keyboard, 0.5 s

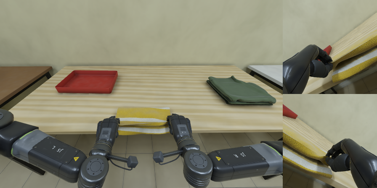R 135 424 309, -1 76 64, 0 -64 76, 0, tips 19 48 121, 22 60 126, 4 54 124, -12 51 122, -28 54 109. L -112 425 295, 0 77 64, 0 64 -77, 0, tips 15 -51 120, 20 -60 126, 4 -54 124, -13 -51 122, -28 -53 109. Base. Head 0 29. Camera 469, 0 62 78, 100 0 0

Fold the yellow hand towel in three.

R> w14 L> w14 B -12 0 0.0
